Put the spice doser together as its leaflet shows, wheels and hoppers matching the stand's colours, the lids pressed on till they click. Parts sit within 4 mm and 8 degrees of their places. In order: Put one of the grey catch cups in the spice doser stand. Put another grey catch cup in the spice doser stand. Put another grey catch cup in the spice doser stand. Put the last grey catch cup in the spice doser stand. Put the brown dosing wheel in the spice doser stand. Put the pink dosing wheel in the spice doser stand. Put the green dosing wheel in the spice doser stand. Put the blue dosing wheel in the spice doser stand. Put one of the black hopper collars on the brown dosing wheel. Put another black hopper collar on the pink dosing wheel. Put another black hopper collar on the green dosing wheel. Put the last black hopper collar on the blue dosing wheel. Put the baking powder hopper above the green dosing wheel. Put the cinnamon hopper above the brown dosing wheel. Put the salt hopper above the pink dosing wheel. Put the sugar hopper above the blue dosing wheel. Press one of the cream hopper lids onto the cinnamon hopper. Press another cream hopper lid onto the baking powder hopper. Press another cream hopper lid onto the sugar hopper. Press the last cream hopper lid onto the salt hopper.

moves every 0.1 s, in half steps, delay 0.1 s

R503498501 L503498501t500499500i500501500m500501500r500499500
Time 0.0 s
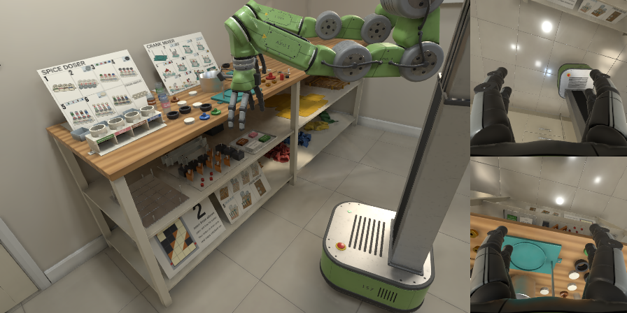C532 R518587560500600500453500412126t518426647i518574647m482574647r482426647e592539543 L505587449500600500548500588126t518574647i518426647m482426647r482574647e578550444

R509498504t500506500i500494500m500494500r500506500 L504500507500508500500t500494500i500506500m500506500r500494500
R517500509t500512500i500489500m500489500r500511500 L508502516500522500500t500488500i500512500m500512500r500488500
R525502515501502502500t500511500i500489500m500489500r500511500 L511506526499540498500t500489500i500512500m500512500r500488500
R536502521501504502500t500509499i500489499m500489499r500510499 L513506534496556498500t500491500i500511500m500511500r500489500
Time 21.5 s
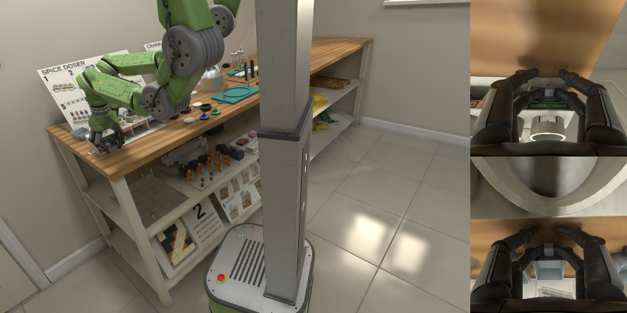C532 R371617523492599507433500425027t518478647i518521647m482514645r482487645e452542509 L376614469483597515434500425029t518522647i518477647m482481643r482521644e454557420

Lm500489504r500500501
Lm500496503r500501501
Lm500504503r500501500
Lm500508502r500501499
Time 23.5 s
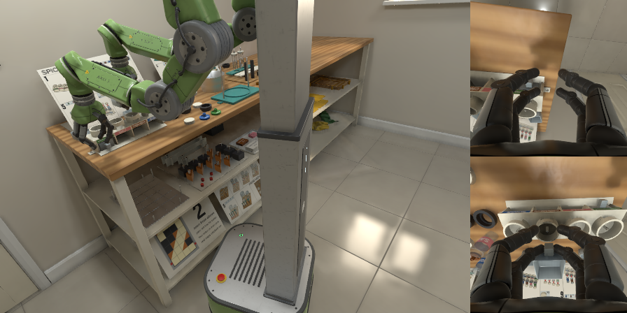C532 R393587500489599509433499426027t518478647i518521647m482514645r482487645e472545500 L376599451482597514439501420029t518522647i518477647m482479646r482521646e457555415

R604512412502500499500 L475486450497492499500
R608522428500502500500 L475488447497492499500
R592552452 L475490447500492500500
R565584473500500500500 L477488451500494500500
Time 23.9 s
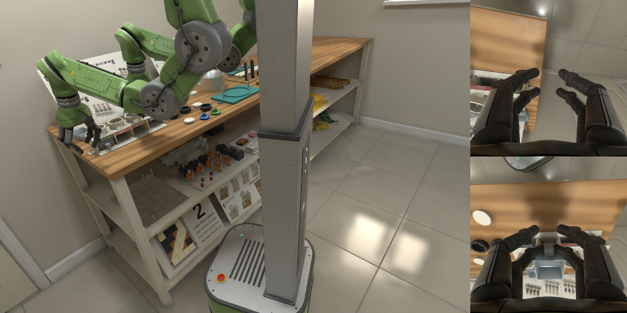C532 R414590484487599510433499426027t518478647i518521647m482514645r482487645e490550497 L370596440483598512444500417029t518522647i518477647m482479646r482521646e455554414

R526598489 L478488455498494501500
R496594500 L481490460
R482572506 L485494472
R484550508500500500500 L490494480500498500500
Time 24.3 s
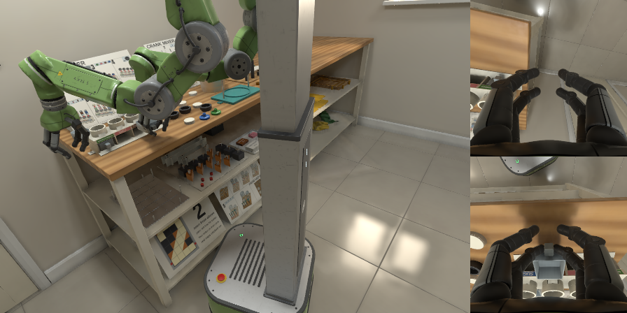C532 R418609482488599511433500426027t518478647i518521647m482514645r482487645e498558499 L366595431482598512447500415029t518522647i518477647m482479646r482521646e451553413

R491526505 L498494489
hold
L504498500
hold
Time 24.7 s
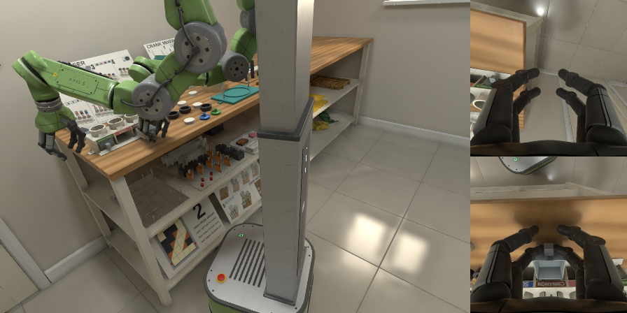C532 R416614483488599511433500426027t518478647i518521647m482514645r482487645e497559498 L365594429482598512447500415029t518522647i518477647m482479646r482521646e451552412

hold
hold
L501500502
R501500502
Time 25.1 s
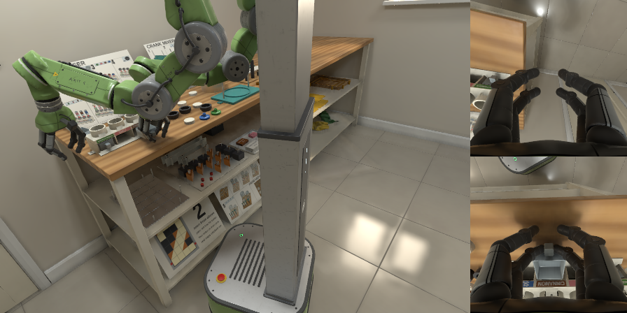C532 R416614483488599511433500426027t518478647i518521647m482514645r482487645e497559498 L365594429482598512447500415029t518522647i518477647m482479646r482521646e450552412

hold
hold
hold
R496500505494500494500 L501498502
R491500508490500487500e468488498
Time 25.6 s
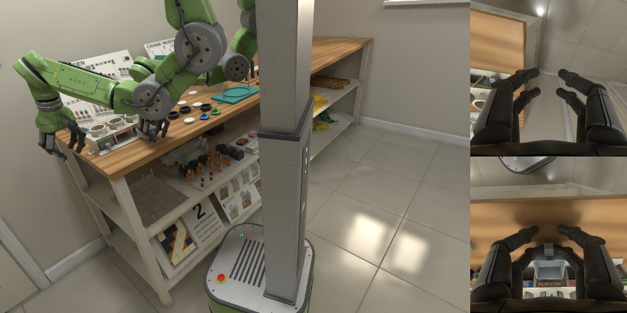C532 R416614483488599510433500426027t518478647i518521647m482514645r482487645e497559498 L365594429482598512447500415029t518522647i518477647m482479646r482521646e450552413

R489502509491500489500e471488499
R490504511e481494500
R481504523499500498500e479498501
R465496535e469494502
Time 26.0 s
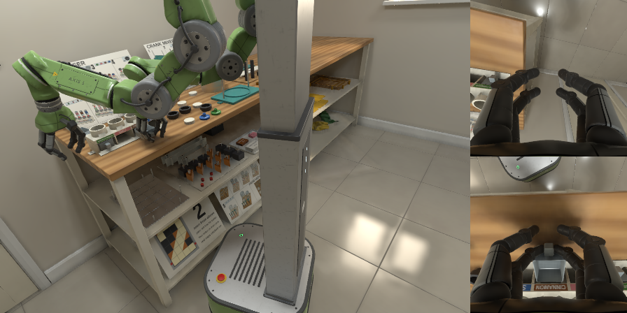C532 R413615485495600505433501426027t518478647i518521647m482513645r482487645e492558498 L365594429482598511447500415029t518522647i518477647m482479646r482521646e450552413

R455496546e458492504
R448498550e455492506
R453500547501500502500e459492506
R462500537502500503500e469492507
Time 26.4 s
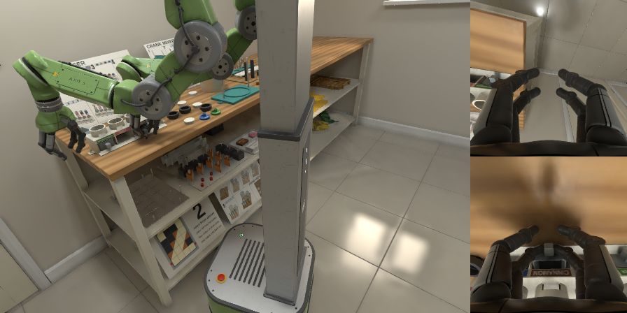C532 R403614494495600505433501426027t518478647i518521647m482514645r482487645e484556499 L365594429482598512447500415029t518522647i518477647m482479646r482521646e450552413

R480500521
hold
R493498511
hold
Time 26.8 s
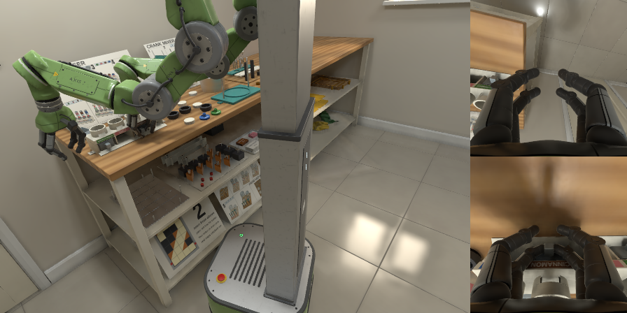C532 R400615496494600506433501425027t518478647i518521647m482514645r482487645e481555499 L365594429482598512447500415029t518522647i518477647m482479646r482521646e450552412

R495498508
R507496496
R524494481499504498500
R543496463
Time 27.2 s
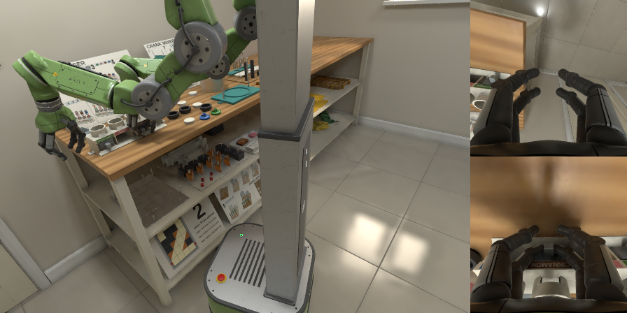C532 R401615496493600506433500425027t518478647i518521647m482514645r482487645e481556499 L365594429482598512447500415029t518522647i518477647m482479646r482521646e450552413

R557498452
R559500451
R550500456
R532498472
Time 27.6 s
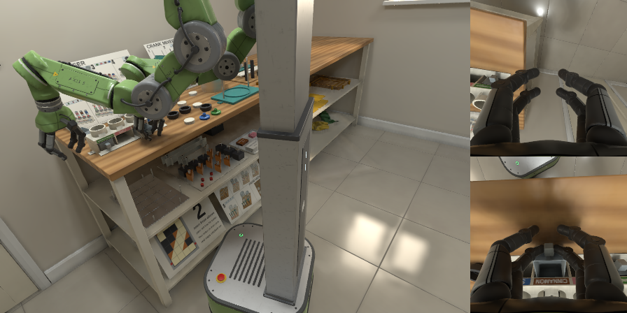C532 R411614487494600506432501426027t518478647i518521647m482514645r482487645e489557498 L365594430482598512447500415029t518522647i518477647m482479646r482521646e450552413

R515494486
R507494496
R507496496
hold
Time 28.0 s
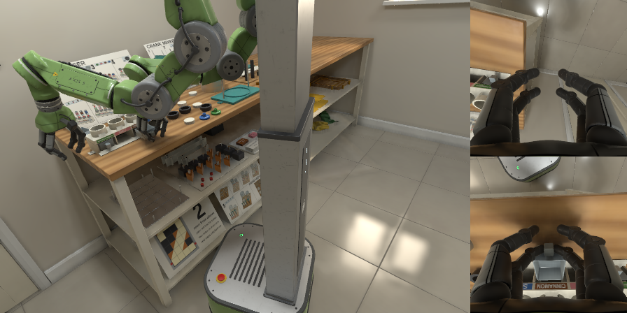C532 R414614484495600506432501426027t518478647i518521647m482514645r482487645e492558498 L365594430482598511447500415029t518522647i518477647m482479646r482521646e450552413

hold
hold
hold
R495502503497496499500
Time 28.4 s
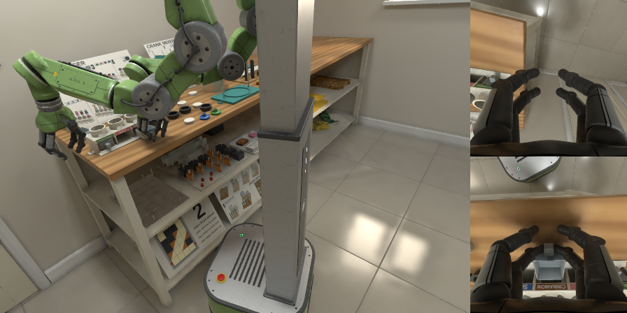C532 R415614483495600506432501426027t518478647i518521647m482514645r482487645e493558498 L365594429482598512447500415029t518522647i518477647m482479646r482521646e450552413

R487504505495492499500
R485504506
R489504509
R479500520
